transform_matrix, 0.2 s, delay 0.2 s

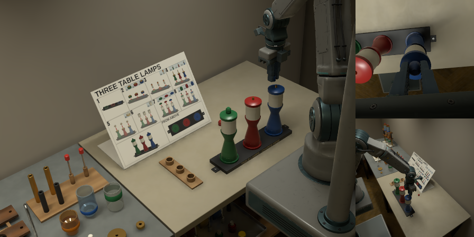R 461 -214 1029, 0 0 -100, -1 -100 0, 17. Base. Camera -512 909 1899, 67 -48 -57, -62 -78 -7
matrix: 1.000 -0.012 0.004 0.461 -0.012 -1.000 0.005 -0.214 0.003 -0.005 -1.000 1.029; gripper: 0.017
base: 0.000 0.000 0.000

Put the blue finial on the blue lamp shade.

matrix: 1.000 -0.012 0.003 0.446 -0.012 -1.000 0.005 -0.214 0.003 -0.005 -1.000 1.021; gripper: 0.010
